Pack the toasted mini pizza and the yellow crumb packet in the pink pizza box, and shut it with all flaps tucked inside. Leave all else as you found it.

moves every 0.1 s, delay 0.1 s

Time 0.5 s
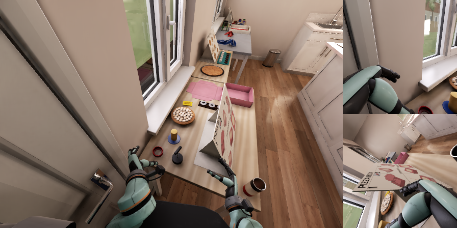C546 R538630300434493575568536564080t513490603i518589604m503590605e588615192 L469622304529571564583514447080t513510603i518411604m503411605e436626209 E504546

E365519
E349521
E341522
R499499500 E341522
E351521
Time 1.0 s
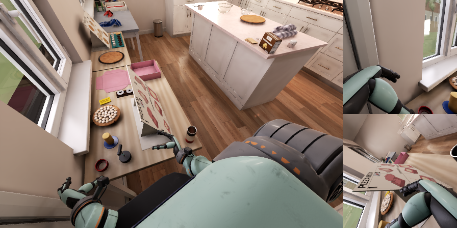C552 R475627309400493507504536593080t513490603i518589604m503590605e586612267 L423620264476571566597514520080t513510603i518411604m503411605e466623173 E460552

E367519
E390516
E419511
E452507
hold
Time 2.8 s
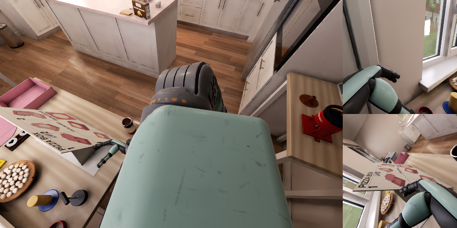C558 R428625278419493442444536574080t513490603i518589604m503590605e541610316 L417618210439571536562514578080t513510603i518411604m503411605e491624154 E420558

hold
hold
L499499499
hold
hold
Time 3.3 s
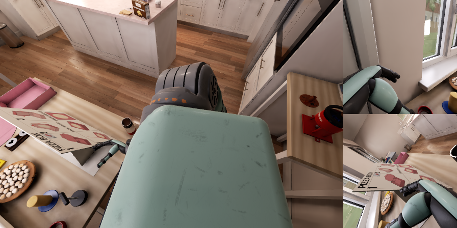C558 R428625278419493442444536574080t513490603i518589604m503590605e541610316 L417618209439571536561514578080t513510603i518411604m503411605e491623154 E420558

B498496502
B493487505
B486476508
B480466511
B476458513
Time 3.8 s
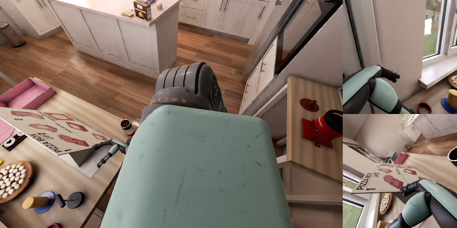C557 R429626279419494442444536575080t513490603i518589604m503590605e543611317 L418618211440571536562513578080t513510603i518411604m503411605e492624156 E420558

B473452515
B471448517
B470446518
B471448517
B474453515
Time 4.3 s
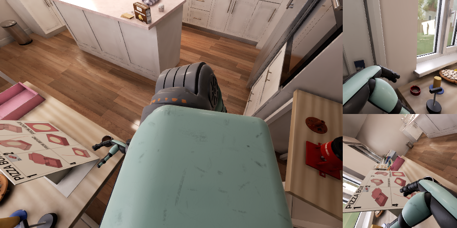C558 R428625278419493442444536574080t513490603i518589604m503590605e539610313 L417618209439571536561514578080t513510603i518411604m503411605e488623151 E420558

B477459513
B481468510
B487478507
B494489504
B499495503
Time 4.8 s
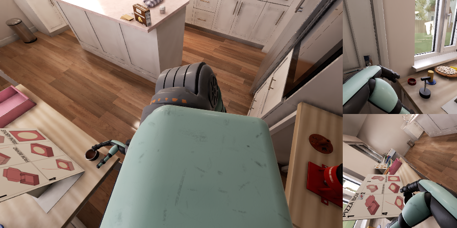C558 R427625277419493442444536574080t513490603i518589604m503590605e539610313 L416617208439571536561514578080t513510603i518411604m503411605e489623151 E420558

B500492508
B499484515
B499476522
B498469529
B498461536
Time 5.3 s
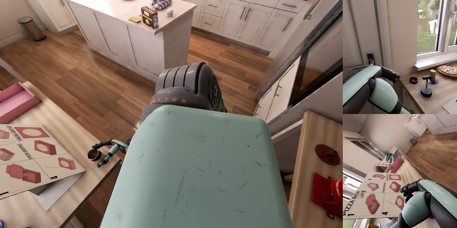C557 R429625279419494442444536575080t513490603i518589604m503590605e543610319 L418618211439571536562513578080t513510603i518411604m503411605e493624158 E420558

B498454542
B498449548
B498445552
B498440556
B498436560
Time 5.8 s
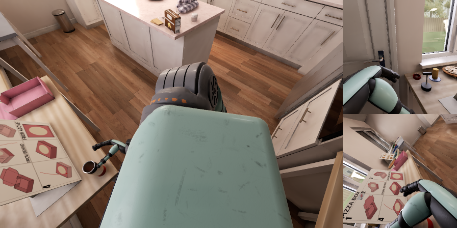C558 R428625278419493442444536574080t513490603i518589604m503590605e542610313 L417618210439571536562514578080t513510603i518411604m503411605e489624152 E420558

B498433563
B498431564
B498430564
B499430564
B499432564
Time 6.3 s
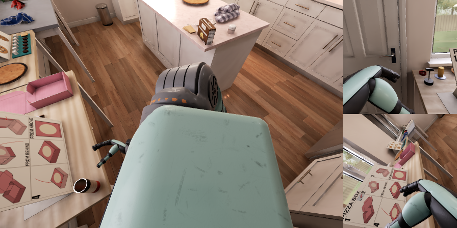C558 R428625278419493442444536574080t513490603i518589604m503590605e541610311 L417617210439571536561514578080t513510603i518411604m503411605e487624151 E420558

B498434562
B498436560
B498439556
B498444552
B498449547
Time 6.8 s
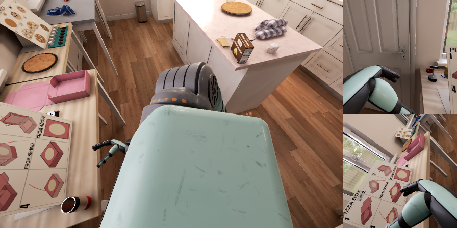C558 R428625278419493442444536574080t513490603i518589604m503590605e541610312 L417617209439571536562514578080t513510603i518411604m503411605e488623151 E420558

B498455542
B498461536
B499469529
B499476522
B499483516
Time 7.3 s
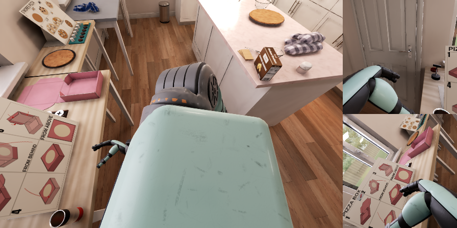C558 R428625277419493442444536574080t513490603i518589604m503590605e540610314 L417617209439571536561514578080t513510603i518411604m503411605e491623152 E420558

B499491509
B500496503
B503492502
B507482504
B510473507
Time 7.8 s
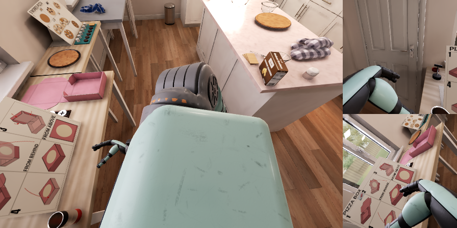C558 R428625278419493442444536574080t513490603i518589604m503590605e541611317 L417618210439570536561513578080t513510603i518411604m503411605e491624155 E420558

B512464511
B515456513
B517449514
B519444516
B521441518
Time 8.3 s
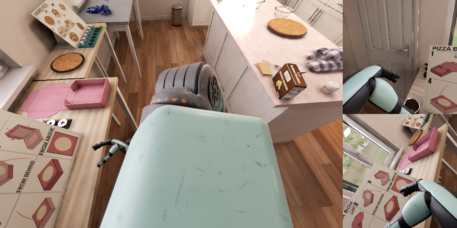C558 R428625278419493442444536574080t513490603i518589604m503590605e542610313 L417618210439571536562514578080t513510603i518411604m503411605e491624152 E420558

B522439518
B522438518
B522438518
B521440517
B519444516
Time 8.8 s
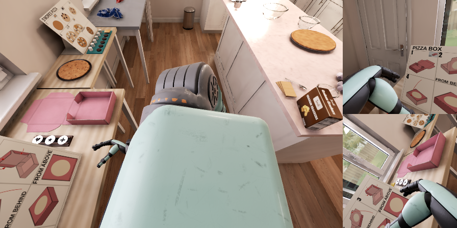C558 R428625278419493442444536574080t513490603i518589604m503590605e542610312 L417618209439571536562514578080t513510603i518411604m503411605e491623150 E420558

B517449515
B515455513
B513463511
B510472508
B507481505
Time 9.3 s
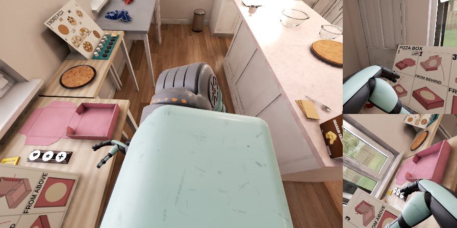C558 R428626277419493442444537574080t513490603i518589604m503590605e542610312 L417618209439571536561514578080t513510603i518411604m503411605e491623151 E420558

B503490503
hold
hold
hold
hold
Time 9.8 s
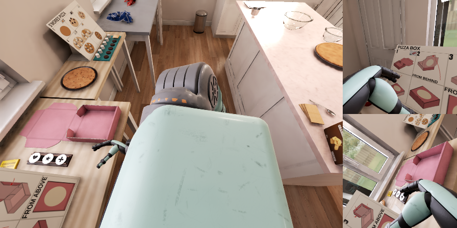C558 R428625278419493442444536574080t513490603i518589604m503590605e541611316 L417618209439571536561514578080t513510603i518411604m503411605e491623154 E420558

hold
hold
hold
hold
hold
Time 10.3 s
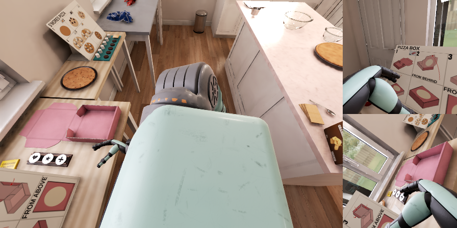C558 R428626278419493442444536574080t513490603i518589604m503590605e541610316 L417618209439571536562514578080t513510603i518411604m503411605e491624154 E420558

E509499
E530497
E561494
E594491
E621489
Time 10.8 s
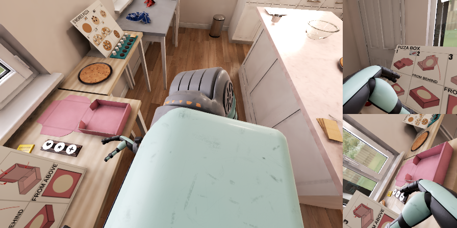C557 R437626288411493456456536582080t513490603i518589604m503590605e555611308 L415618222446571545573514567080t513510603i518411604m503411605e479624156 E429557

E639488
E645487
E640488
E623489
E596492
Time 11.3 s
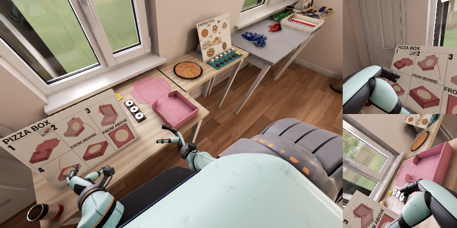C553 R493627312404493528524536590080t513490603i518589604m503590605e592612247 L432619279491571570599514499080t513510603i518411604m503411605e434625187 E472553

E561495
hold
hold
hold
hold
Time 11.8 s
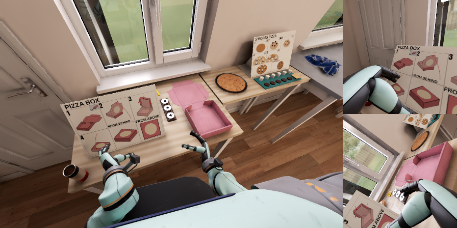C552 R516628310416493553548536580080t513490603i518589604m503590605e594612220 L448620294510571570595514472080t513510603i518411604m503411605e425626205 E488552

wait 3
R499499501500499500500
R497499503500497502500
R495500505500494505500
R493501508499490507500
R492501510497486509500
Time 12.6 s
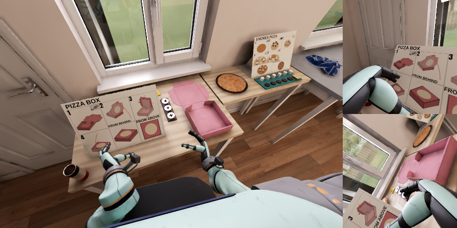C552 R515628311414490549542538582080t513490603i518589604m503590605e595613222 L449620295510571570595514472080t513510603i518411604m503411605e425626205 E488552

R493503513494482510500e517496534
R495505516491480509500e519494541
R499507520487479507500e519490545
R505509524482479505500e520486549
R512508529477480501500e520480551
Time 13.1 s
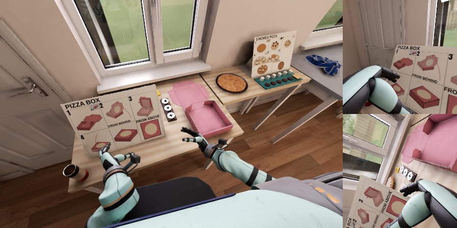C552 R511630318405478521506554584080t513490603i518589604m503590605e603611240 L449620295510571570595514472080t513510603i518411604m503411605e425626205 E488552

R520508535473484496500e519474552
R529504540471490492500e517469551
R536498544470496488500e515466547
R542492546470502485500e513463542
R547485546472508483500e510462537
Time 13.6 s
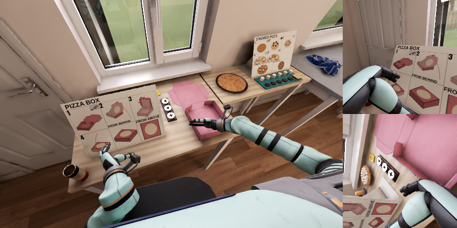C552 R527633339400494506497591541080t513490603i518589604m503590605e612597266 L449620294510571570595514472080t513510603i518411604m503411605e425626205 E488552

R550478543476513482500e508462530
R550473539479516483500e507463524
R547470534483517485500e505468519
R541470527487517487500e503473514
R534472520490516490500e503477509
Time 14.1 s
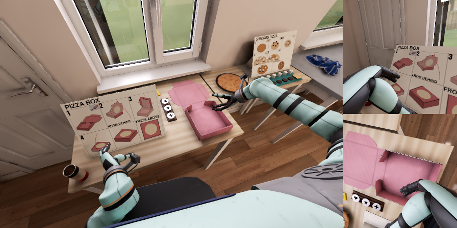C552 R552623360407526525527596500080t513490603i518589604m503590605e616577282 L449620294510571570595514472080t513510603i518411604m503411605e425626205 E488552

R526478513493513493500e502483506
R515486507496508495500e501491503
R506492503
hold
hold
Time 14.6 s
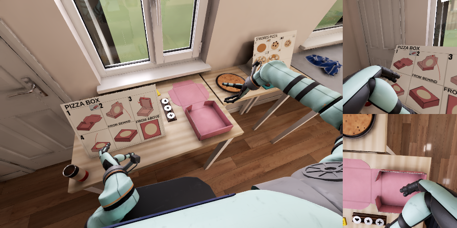C552 R565614368417541539537591483080t513490603i518589604m503590605e617569285 L448620294510571570595514472080t513510603i518411604m503411605e425626205 E488552

hold
hold
hold
R498497498
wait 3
B501500504
B504499515
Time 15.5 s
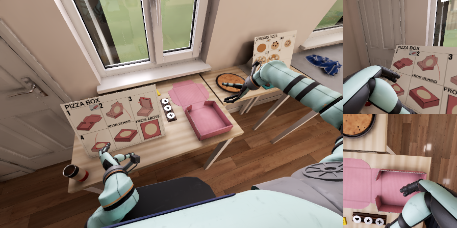C552 R565614368417541539537591483080t513490603i518589604m503590605e617569285 L448620294510571570595514472080t513510603i518411604m503411605e425626205 E488552

B508499530
B512499544
B515499555
B517499564
B518499568
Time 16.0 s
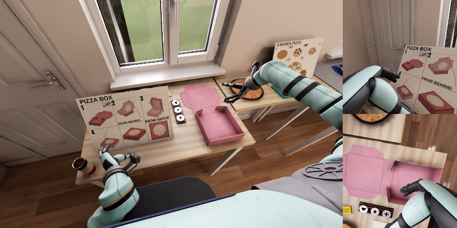C552 R565614368417540539537591483080t513490603i518589604m503590605e616569286 L448620295510571570595514472080t513510603i518411604m503411605e424626205 E488552

B519499568
B518500565
B515500557
B512499546
B509499532
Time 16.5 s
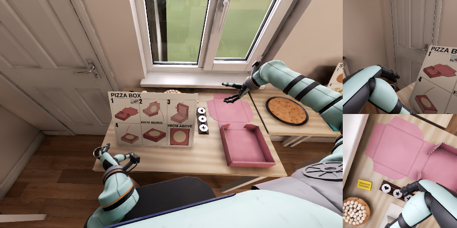C552 R565614367417541539537591482080t513490603i518589604m503590605e617569284 L448620294510571570595514472080t513510603i518411604m503411605e424626204 E488552

B505500517
hold
hold
hold
hold
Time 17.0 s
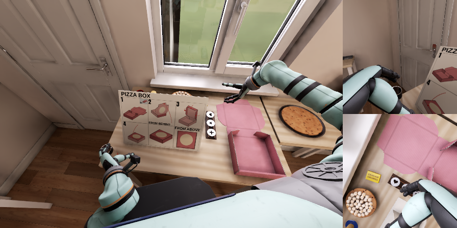C552 R565614367417541539537591483080t513490603i518589604m503590605e617569284 L448620294510571570595514472080t513510603i518411604m503411605e425626204 E488552

hold
R499500500 L499500500
R499505500e502497501 L499505500e500506500
R499513499e503499503 L499514499e500515500
R499520498e503506503 L499521498e500522500
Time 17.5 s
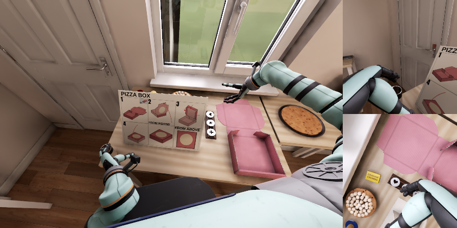C552 R565614367417541539537591483080t513490603i518589604m503590605e617568285 L448620294510571570595514472080t513510603i518411604m503411605e425626204 E488552

R499522499e502510503 L499523499e500523500
R500520500e501511503 L499521500e500522500
R500516499e502509502 L499517500e501521502
R499508499e502504502 L499509499e502518503
Re501499501
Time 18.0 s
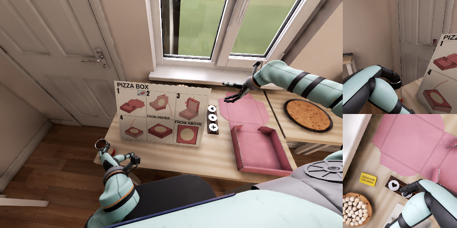C553 R565615366417541539537591483080t513490603i518589604m503590605e619562284 L449621292510571570595514472080t513510603i518411604m503411605e425626202 E488552

hold
hold
hold
hold
R494504504t500505501i500495501m500495500
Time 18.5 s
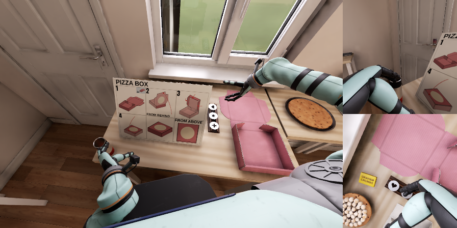C553 R566613365417541539537591483080t513490603i518589604m503590605e619558284 L449619291510571570595514472080t513510603i518411604m503411605e425625202 E488552

R487509510500501500500t500510501i500490501m500489500
R482513515t500511501i500487501m500488500
R479515519500502500500t500512500i500489500m500488500
R478517520t500511500i500489500m500488500
R478517519501502499500t500511500i500490500m500489500
